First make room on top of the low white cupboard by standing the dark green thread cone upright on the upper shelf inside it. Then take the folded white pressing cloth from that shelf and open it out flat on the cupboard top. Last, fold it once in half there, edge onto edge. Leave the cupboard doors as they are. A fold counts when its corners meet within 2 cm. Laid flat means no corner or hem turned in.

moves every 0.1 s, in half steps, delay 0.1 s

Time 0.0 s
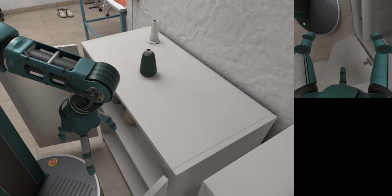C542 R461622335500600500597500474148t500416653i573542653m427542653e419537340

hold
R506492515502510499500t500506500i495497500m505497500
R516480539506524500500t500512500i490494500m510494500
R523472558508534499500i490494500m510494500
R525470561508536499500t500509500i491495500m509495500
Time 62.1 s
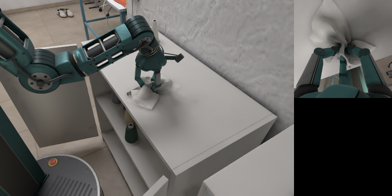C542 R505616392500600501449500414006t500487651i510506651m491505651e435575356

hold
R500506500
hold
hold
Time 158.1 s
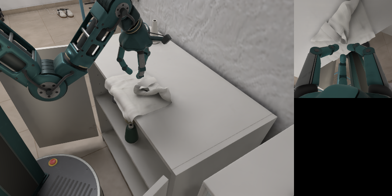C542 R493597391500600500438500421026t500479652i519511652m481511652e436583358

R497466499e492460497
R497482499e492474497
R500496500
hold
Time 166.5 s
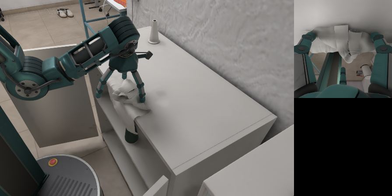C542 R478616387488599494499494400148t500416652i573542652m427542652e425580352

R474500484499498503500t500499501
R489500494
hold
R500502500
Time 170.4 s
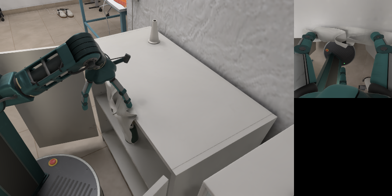C542 R469619382509599506499506400148t500416652i573542652m427542652e403584345

Ri498499501
R505500502500500504500
R520496513493500514500
R539492523486500525500
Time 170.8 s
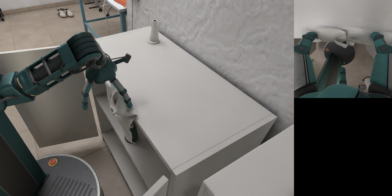C542 R469618382507600505499506400148t500416652i573542652m427542652e404584345

R551492529483498528500
R556492532485498527500t500499500
R559492535487498522500
R564496537491498516500
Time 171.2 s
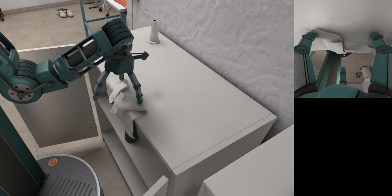C542 R479616388489599494500494400148t500415652i573542653m427542652e424580352

R568498540496500510500
R569500539t500501500
R569502539
R568502542500498500500
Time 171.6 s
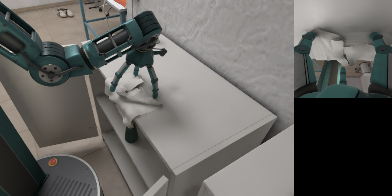C542 R493615395483598491500491400148t500415652i572542653m427542652e441572359

R568502542i500500501
R570502541502498499500
R569502539i501500500
R562504536
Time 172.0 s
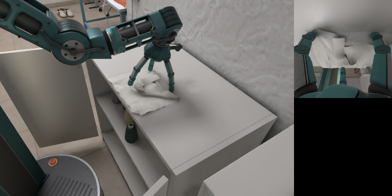C542 R509615405483598491502491400148t500416652i573542653m427542652e458556368

R537502522
hold
hold
hold
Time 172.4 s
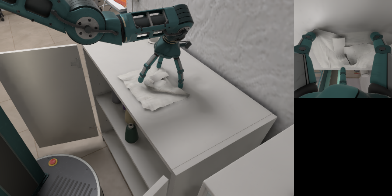C542 R514615407483598491502491400148t500416652i573542653m427542652e464549370

R497478499501500497500
R497452499502500495500
R497436499502500495500
R497440499502500495500
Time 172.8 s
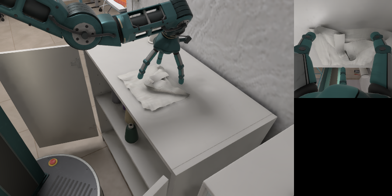C542 R514607407486599492502492400148t500416652i573542653m427542652e461553369

R499462498
hold
R500500500
hold
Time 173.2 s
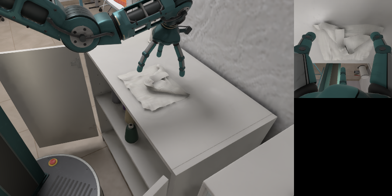C542 R514603407488599493501493400148t500416652i573542653m427542652e461553369

Rt500504500i499499499m502499500
Rt500511503i491495503m510494503
Rt500528507i481489506m519489506
Rt500528506i481489505m519489505
Rt500528504i481489504m519489504
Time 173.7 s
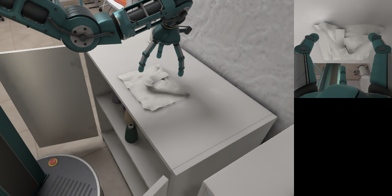C542 R514603407488599493501493400123t500434657i562536656m438536656e461553369

Rt500519501i481489502m519489502
Rt500514499i481489500m519489500
Rt500509498i484491499m516491499
Rt500508497i489494498m511494498
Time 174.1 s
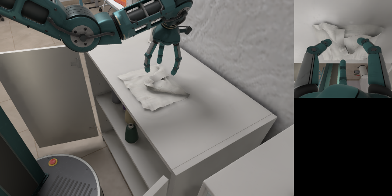C542 R514603407488599493501493400077t500457659i542524659m458524659e461553369

Rt500510495i492495497m508495497
Rt500510495i493496497m507496497
Ri494496497m506497497
Ri494497496m506497496
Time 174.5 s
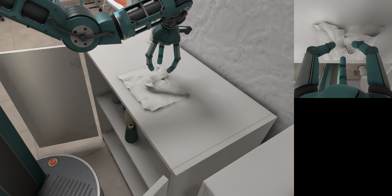C542 R514603407488599493501493400049t500470654i530517656m471517656e461553369

R500500500500502500500t500503499i494497497m506497497
R502504506501514497500
R506508510501528493500t500502500m502499500
R507510512501534493500
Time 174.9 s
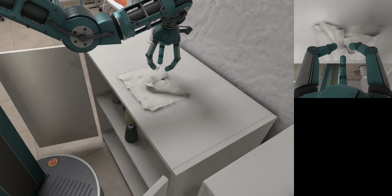C542 R514603408488599494495493400036t500474652i523513652m477513652e459555369

R507510512501536493500
R507512512501536493500
R507512512501536493500
R507510512500536494500
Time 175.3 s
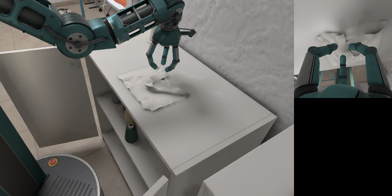C542 R516605410492600497472495404035t500475652i522513652m478513653e456558369

R505510513500536494500
R505512513501536493500
R506510510501534493500
R505510513501534493500
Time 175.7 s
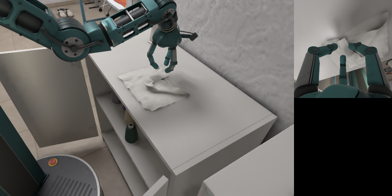C542 R517607413496600499448497415035t500475652i522513652m478513653e452561370

R505510513501532493500
R503508507500522496500
hold
hold
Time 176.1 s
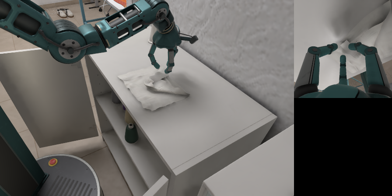C542 R518609415500600500431500428035t500475652i522513652m478513653e449563371

hold
hold
R501522497
R502542495
R501536493
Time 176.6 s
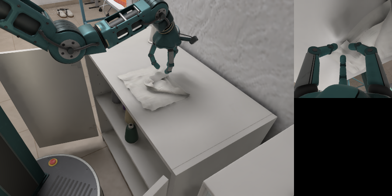C542 R519612415500600500431500428035t500475652i522513652m478513653e449563371

R501512497
hold
hold
hold
Rt500503500i498499500m503498500
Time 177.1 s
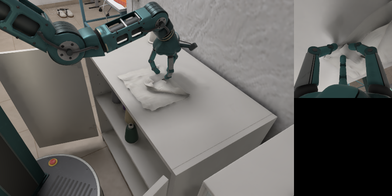C542 R519615414500600500431500428035t500475652i522513652m478513653e449563370

Rt500505500i496498500m505497500
Rt500505500
Rt500505500i496498500m505497500
Rt500505500i496498500m505497500
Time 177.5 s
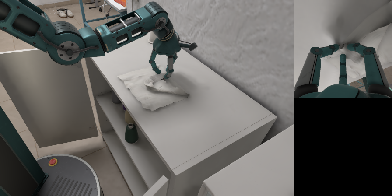C542 R519615414500600500431500428026t500479652i519511652m482510653e449563370

Rt500505500i496498500m505497500
Rt500505500i496498500m505497500
Rt500505500i496497500m505497500
Rt500505500i495497500m505497499
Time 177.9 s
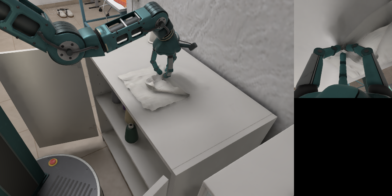C542 R519615414500600500431500428014t500486653i515509653m488507653e449563370

Rt500505500i495497500m506497499
Rt500505500i495497500m506497500
Rt500505500i495497500m505497500
Rt500506500i494497500m505497500
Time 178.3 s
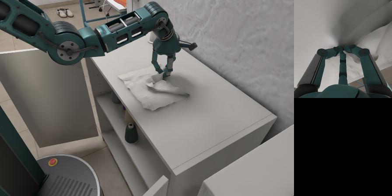C542 R519615414500600500431500428005t500490653i511506653m492505653e449563370

Rt500507499i494496499m507496499
Rt500503498i493496498m508496498
Rt500503498i492495498m504498498
Rt500508497i492495496m509495495
Rt500510496i490494494m511494493
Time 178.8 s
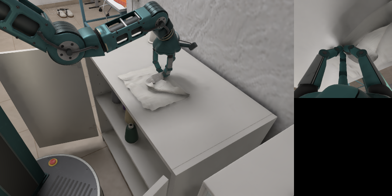C542 R519615414500600500431500428002t500491654i509505655m493504655e449563370

hold
hold
hold
hold
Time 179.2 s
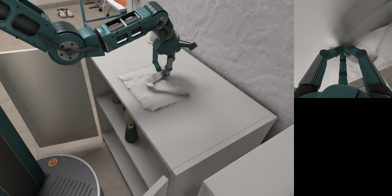C542 R519615414500600500431500428001t500492654i509505655m492504655e449563370

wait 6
R493486499500492500500
R484468498500484500500
R480458497499482498500
R480462497500482500500
R487476499500488500500
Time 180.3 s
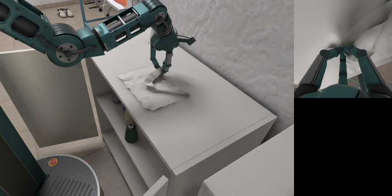C542 R516609414501600500438500421000t500493654i509505654m493504655e447565369

hold
hold
hold
R483494500500484500500
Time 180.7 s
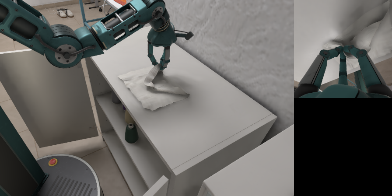C542 R514607414500600500441500419000t500493654i509505654m493504655e447565369

R464492502500468500500
R453492502500460500500
R453494502501460502500
R456496503501460502500
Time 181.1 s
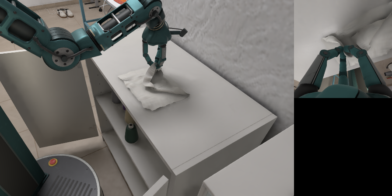C542 R509606414501600500457500410000t500493654i509505654m493504655e445567368

R458502502499460503500
R460508501498460501500
R460510501500460500500
R460514501501460502500
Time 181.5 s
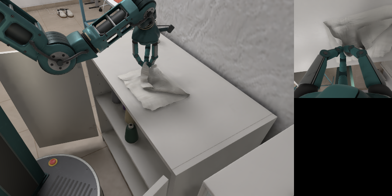C542 R500606415500600500485500401000t500493654i509505654m493504655e442569367

R461514500501460502500
R459520499500462500500
R455524496500462500500
R453526495500460500500
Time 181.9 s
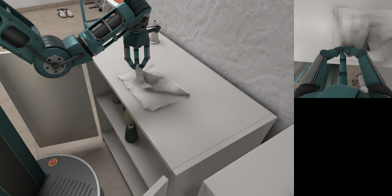C542 R491609415500600500513500401000t500493654i509505654m493504655e439571366

R455526496501462502500
R473518498499476503500
hold
R500500500500500500500
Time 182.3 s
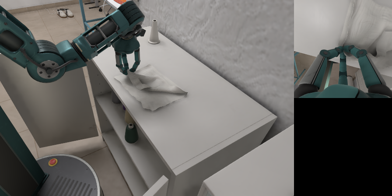C542 R483614415500600500537500407000t500493654i509505654m493504655e435574365

hold
R499500498
hold
hold
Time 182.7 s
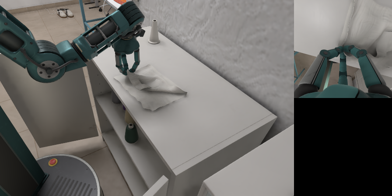C542 R483614414500600500537500407000t500493654i509505654m493504655e435574365

R494504507
R489506511
R491506510
hold
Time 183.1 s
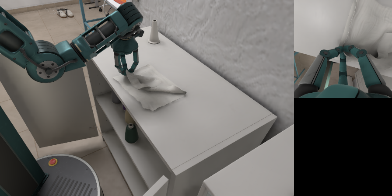C542 R481615416500600500537500407000t500493654i509505654m493504655e434574365

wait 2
Rt500506497i492495495m508495495
Rt500496498i500500497m499501497
Rt500485499i510506498m489507498
Rt500482499i513507498m485508498
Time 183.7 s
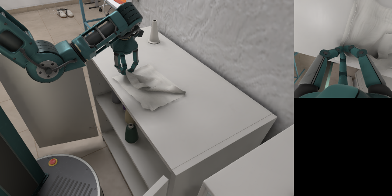C542 R481615416500600500537500407001t500493653i509505654m493504654e434574365

Rt500485500i513508500m485508500
Ri507504500m492505500
hold
hold
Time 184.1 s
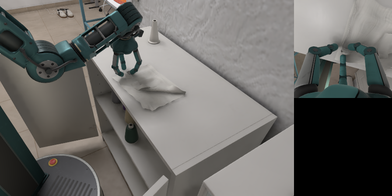C542 R481615416500600500537500407033t500475652i522512652m478512652e434574365

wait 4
R511466496
R527438491500502500500
R555448482500506500500
R578484475500510500500
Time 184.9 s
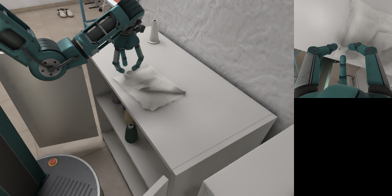C542 R484609415500600500537500407034t500475652i522513652m478513652e437572366

R593504469500510500500
R596508470500510500500
R594508471500510500500
R588506471499510498500
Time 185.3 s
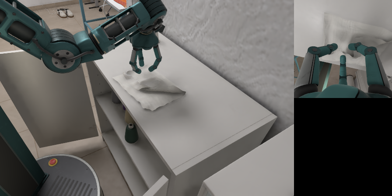C542 R504608409499600500529500404034t500474652i522513652m478513652e452563366

R556504480499506498500
hold
R500500500
hold
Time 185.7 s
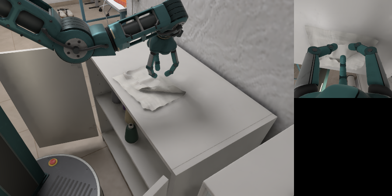C542 R514608405499600500526500403034t500474652i522513652m478513652e457558365

hold
hold
Rt500495500i505503500m495503500
Rt500489500i510506500m491505500
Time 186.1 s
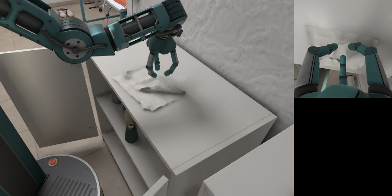C542 R513608405500600500526500403034t500474652i522513652m478513652e457559365

Rt500484500i514508500m486508500
Rt500482500i516509500m484509500
Rt500482500i516509500m483510500
Rt500482500i516510500m483510500
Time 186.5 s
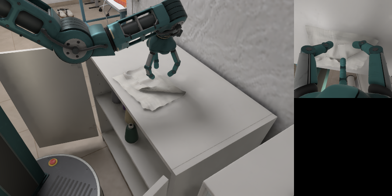C542 R513608405500600500526500403064t500459652i535520652m466520652e457559365

Rt500482500i517510500m484510500
Rt500482500i517510500m484509500
Rt500485500i517510500m484509500
Rt500482500i516509500m484509500
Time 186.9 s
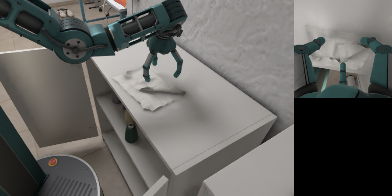C542 R513608405500600500526500403115t500434653i557533653m443533653e457559365

R499502498497504503500i513508500m486508500
R497504497491512510500
R497506497487518516500t500494500
R497506497483520517500
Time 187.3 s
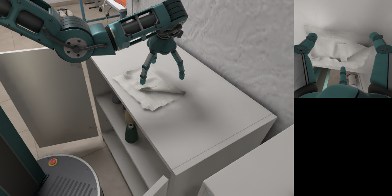C542 R513609405495600496521497402148t500419653i573542653m427542653e458556366

R497510497485518517500t500498500
R497516497490512513500
R497524497494508507500
R497528497
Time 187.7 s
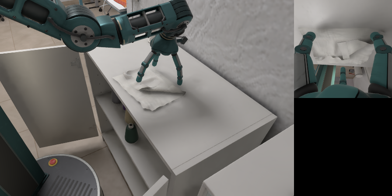C542 R512611404484598489511491401148t500415653i573542653m427542653e462552368

R499524498
hold
hold
hold
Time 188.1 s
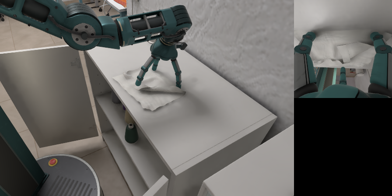C542 R511615404483598488510490401148t500415653i573542653m427542653e462552369

R500502500501500502500
R497502497
R478502487500504500500
R454502476500506500500
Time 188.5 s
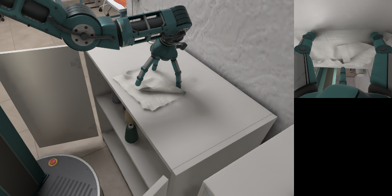C542 R510615403483598489509490401148t500415653i573542652m427542653e460554368

R436502465500506500500
R427502458500506500500
R425504457500506500500
R423504458501506497500
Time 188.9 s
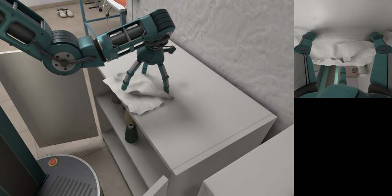C542 R498616396484598490505490401148t500415653i573542652m427542653e449566363

R423504458501506497500t500501500
R425504457501504497500
R430504459503502497500
R436506463505502491500
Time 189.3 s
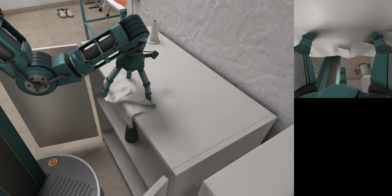C542 R483616388487599492501492400148t500416652i573542652m427542653e433576355

R438506464505500491500
R444506467505500491500
R463504478
R484504491
